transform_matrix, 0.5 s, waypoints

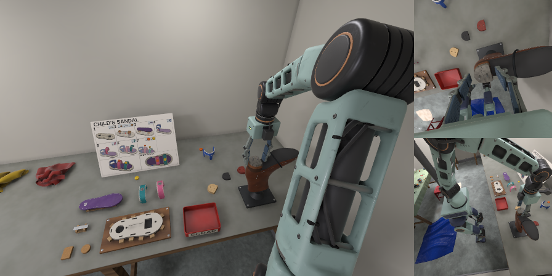R 486 -191 265, 0 1 -100, 0 -100 -1, 68. Base. Camera 4 116 782, 77 -17 -61, -22 -98 0
matrix: 1.000 -0.001 -0.002 0.486 -0.001 -1.000 0.007 -0.191 -0.002 -0.007 -1.000 0.265; gripper: 0.068
base: 0.000 0.000 0.000

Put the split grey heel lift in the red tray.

matrix: 1.000 -0.001 0.000 0.486 -0.001 -1.000 0.000 -0.191 0.000 0.000 -1.000 0.265; gripper: 0.042
